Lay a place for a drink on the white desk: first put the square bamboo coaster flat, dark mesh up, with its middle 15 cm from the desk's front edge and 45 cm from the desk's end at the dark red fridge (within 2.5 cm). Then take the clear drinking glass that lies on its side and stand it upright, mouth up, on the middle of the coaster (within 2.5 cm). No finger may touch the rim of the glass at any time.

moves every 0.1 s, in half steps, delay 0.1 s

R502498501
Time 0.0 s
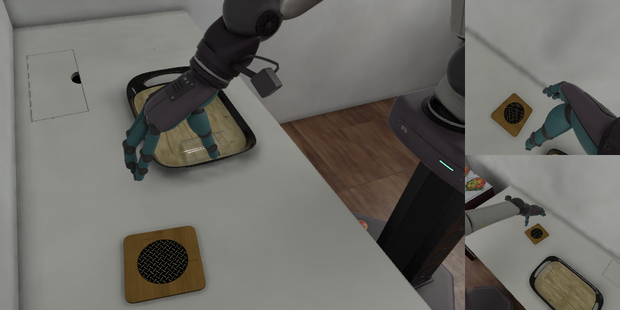C542 R488596353500600500409500459096t515488623i521606624m504606625r487607622l472604602e584507404

R499504502500498500500
R494514501502492501500
R483536499502484504500
R471558498505474507500
R461580497505464509500
R457592497507458511500
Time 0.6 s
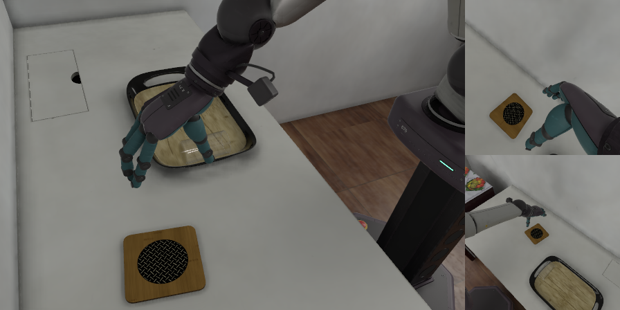C542 R486600353499600501412499452096t515488623i521606624m504606625r487607622l472604602e580509405

R451598497506456512500
R451602497507454513500
R450602496507454513500
R451604497509454512500
R452604496509454512500
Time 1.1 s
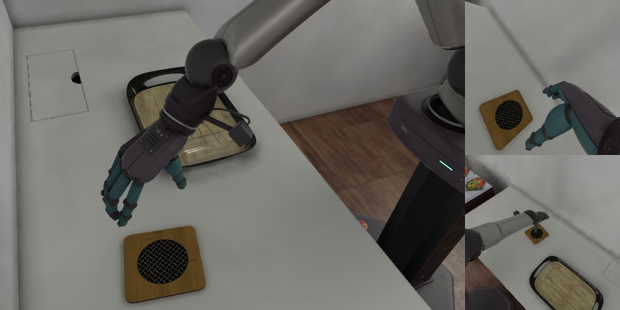C542 R476619352490599505430497429096t515488623i521606624m504606625r487607622l472604602e562523412

R454604497507456511500
R460604499506458512500
R467600500505462509500
R477586500504470508500
R486566499502478507500
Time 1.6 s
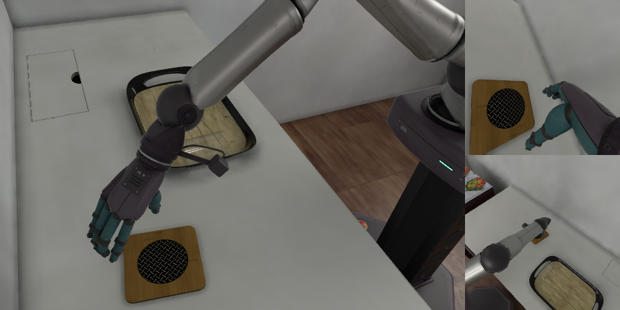C542 R467640351482598507454498411096t515488623i521606624m504606625r487607622l472604602e548545420

R493542499502486504500
hold
R500508500
hold
hold
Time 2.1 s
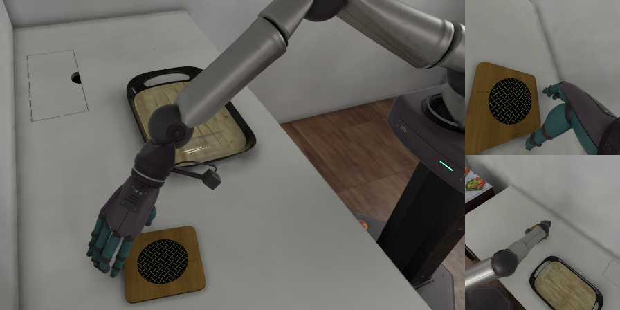C542 R464648351478597506464498407096t515488623i521606624m504606625r487607622l472604602e544555422

hold
hold
hold
R503498502
hold
R503496502
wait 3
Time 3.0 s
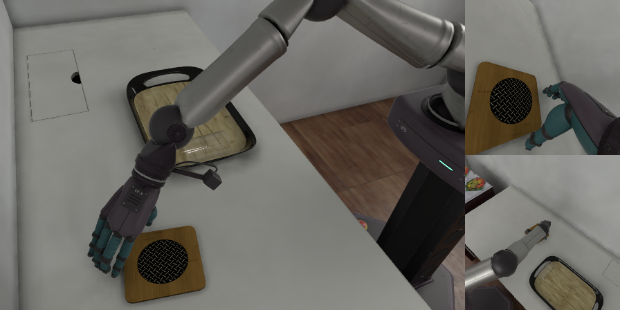C542 R465649351478597506464498407096t515488623i521606624m504606625r487607622l472604602e544554422

R502500501
R502504501
R500508503
R502512504
R502514504
R503514502
R502514501
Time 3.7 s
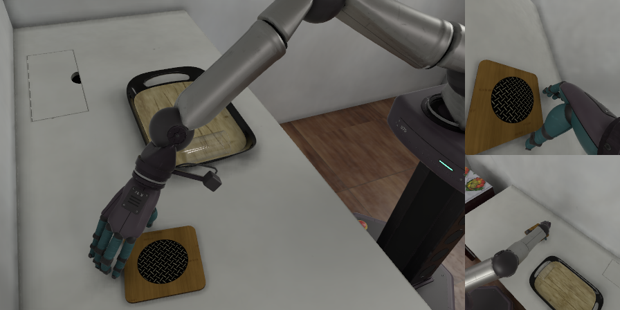C542 R465650351479597506464498407096t515488623i521606624m504606625r487607622l472604602e543555422

R502514501
R502514501
R502516501
R502498501
hold
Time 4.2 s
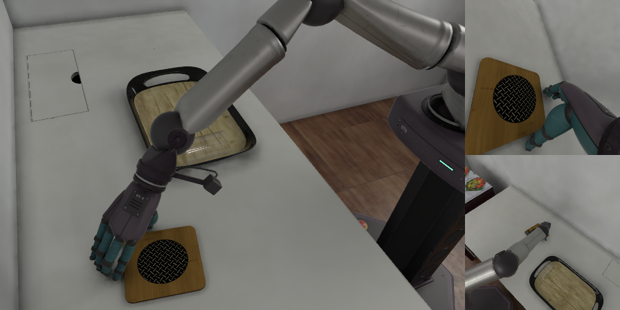C542 R465652351478597506464498407096t514487623i521606624m504606625r487607622l472604602e543557422

hold
hold
Rt501501501
hold
R504500501
R512500497
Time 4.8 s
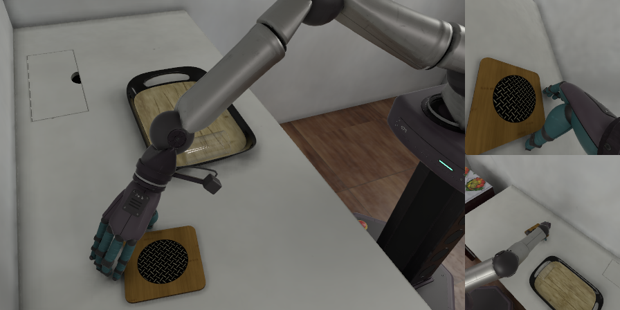C542 R465652352479597506464498407096t515487623i521606624m504606625r487607622l472604602e543556422

R529500495
R559500496t501501501
R588498498
R616498502
R632500507
